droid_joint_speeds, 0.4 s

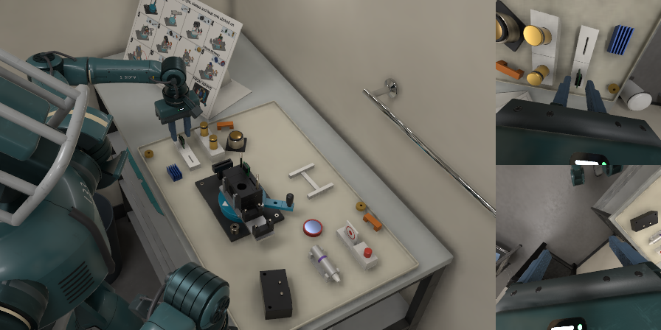R joints 131 48 -103 112 -58 97 -117, 371 -189 1168, 0 0 -100, 0 100 0, 110. L joints 99 131 -106 117 -99 85 -68, 152 560 914, 0 -1 -100, -82 -57 1, 29. Torso joints 412. Base. Camera 469 -504 1935, -8 69 -72, 99 12 0

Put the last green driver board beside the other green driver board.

[0.00, 0.00, 0.00, 0.00, 0.00, 0.00, 0.00, 0.00, -0.01, -0.02, -0.16, -0.04, -0.06, -0.16, 0.01, 0.74, 0.000, 0.000, 0.000, 0.000]
